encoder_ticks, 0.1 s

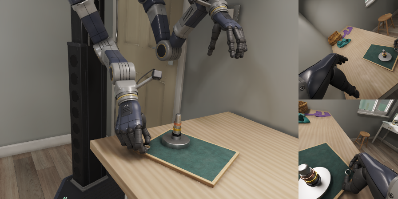R joints -70 29 102 85 -27 -36 37, 522 -250 10, 37 24 -90, 55 -84 0, 17, tips 17 25 106, 17 70 108, 7 44 74, -10 40 66, -21 39 60. L joints -10 37 0 97 13 -94 -8, 548 69 260, 3 -10 -99, -91 41 -7, 96, tips 15 12 123, 21 -106 124, 4 -106 125, -13 -107 122, -28 -104 102. Torso joints 665. Base. Camera 888 -683 323, -62 73 -29, 75 66 6
1249,2375,3207,3019,1745,1637,2464,17,17,25,106,17,70,108,7,44,74,-10,40,66,-21,39,60,1935,2469,2053,3154,2194,974,1959,96,15,12,123,21,-106,124,4,-106,125,-13,-107,122,-28,-104,102,665,0,0,2048

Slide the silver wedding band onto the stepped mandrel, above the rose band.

1250,2374,3207,3013,1744,1643,2465,18,17,25,106,17,69,108,7,44,74,-10,40,66,-21,39,60,1935,2469,2053,3154,2194,973,1959,96,15,12,123,21,-106,124,4,-106,125,-13,-107,122,-28,-104,102,665,0,0,2048
